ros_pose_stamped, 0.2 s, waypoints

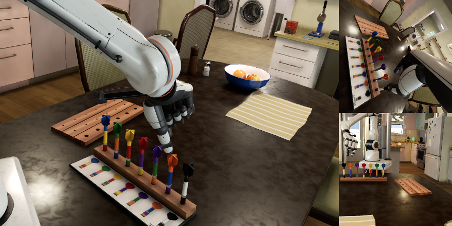R 501 -55 235, 29 -8 -95, 51 86 9, 26, tips 21 34 177, 21 100 178, 9 62 105, -14 57 94, -30 55 84. Camera 102 -638 659, 50 74 -45, 85 -51 11
pose: {position: {x: 0.5009, y: -0.0550, z: 0.2346}, orientation: {x: 0.269, y: 0.951, z: 0.004, w: 0.153}}
gripper: {position: 0.0256}
thumb: {thumb_x: 0.0212, thumb_y: 0.0338, thumb_z: 0.1770}
index: {index_x: 0.0214, index_y: 0.0999, index_z: 0.1782}
middle: {middle_x: 0.0087, middle_y: 0.0617, middle_z: 0.1051}
ring: {ring_x: -0.0140, ring_y: 0.0574, ring_z: 0.0937}
little: {little_x: -0.0301, little_y: 0.0552, little_z: 0.0845}

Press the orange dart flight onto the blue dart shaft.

finished: true
